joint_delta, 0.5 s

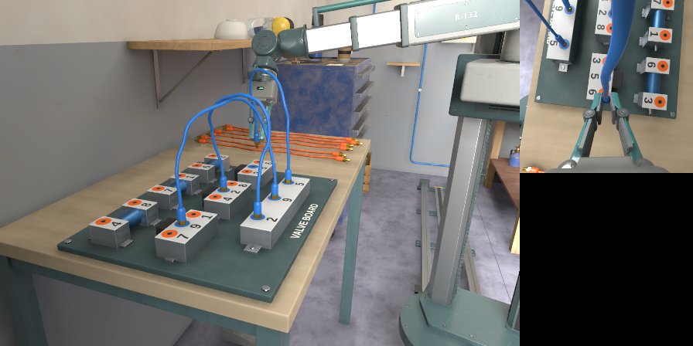R joints 64 81 91 88 29 -80 -92, 432 -521 115, 44 19 -88, 40 -92 0, 12. Torso joints 698. Base. Camera 1192 42 355, -76 -55 -34, -59 81 0

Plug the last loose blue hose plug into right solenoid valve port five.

R493456495495633577507488
